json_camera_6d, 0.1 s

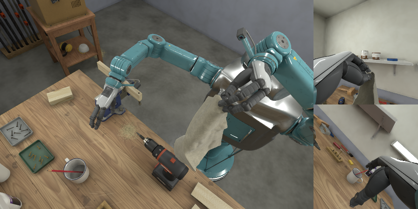R -214 57 772, -24 79 56, -38 45 -81, 96, tips 15 -12 123, 21 106 124, 4 106 125. L 150 -4 424, -81 57 13, -14 -40 91, 0, tips 15 -41 123, 22 -54 125, 4 -54 124. Camera 886, 8 -57 -82
{"right": {"position": [-0.214, 0.057, 0.772], "rotation": [0.893, 0.407, -0.193, -0.380, 0.451, -0.808], "gripper": 0.096, "thumb": [0.015, -0.012, 0.123], "index": [0.021, 0.106, 0.124], "middle": [0.004, 0.106, 0.125]}, "left": {"position": [0.150, -0.004, 0.424], "rotation": [-0.573, -0.715, -0.400, -0.136, -0.399, 0.907], "gripper": 0.000, "thumb": [0.015, -0.041, 0.123], "index": [0.022, -0.054, 0.125], "middle": [0.004, -0.054, 0.124]}}

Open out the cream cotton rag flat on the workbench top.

{"right": {"position": [-0.214, 0.057, 0.772], "rotation": [0.893, 0.407, -0.193, -0.380, 0.451, -0.808], "gripper": 0.096, "thumb": [0.015, -0.012, 0.123], "index": [0.021, 0.106, 0.124], "middle": [0.004, 0.106, 0.125]}, "left": {"position": [0.150, -0.004, 0.424], "rotation": [-0.572, -0.715, -0.401, -0.136, -0.399, 0.907], "gripper": 0.000, "thumb": [0.016, -0.052, 0.119], "index": [0.021, -0.046, 0.121], "middle": [0.004, -0.053, 0.123]}}
